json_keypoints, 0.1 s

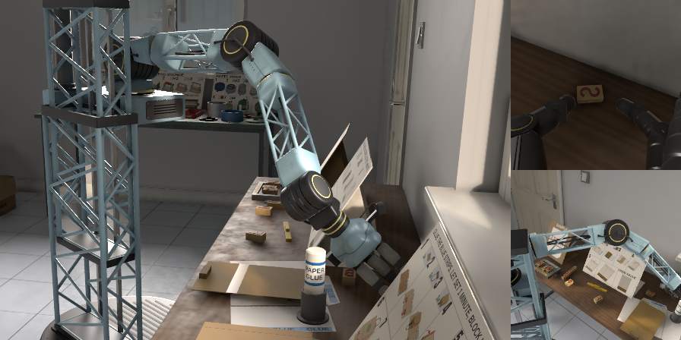R 77 -956 58, 57 -45 -69, -58 -82 5, 62, tips 0 -44 176, 30 122 159, 0 41 178, -30 125 157. Base. Camera -985 -1571 581, 69 68 -23, 70 -71 2
{"arm": {"points": [8.9, -902.7, 140.5, 100.6, -923.2, 55.4, 53.5, -989.8, 59.9], "thumb": [0.0, -43.5, 175.6], "index": [30.3, 122.1, 159.4], "middle": [0.0, 41.4, 178.0], "ring": [-30.3, 124.7, 156.9]}, "base": [0.0, 0.0, 0.000]}

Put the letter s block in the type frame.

{"arm": {"points": [10.8, -902.1, 137.0, 102.8, -922.3, 52.0, 55.4, -989.5, 56.5], "thumb": [0.0, -43.8, 175.6], "index": [30.3, 125.6, 155.9], "middle": [0.0, 41.7, 177.6], "ring": [-30.3, 124.5, 157.7]}}
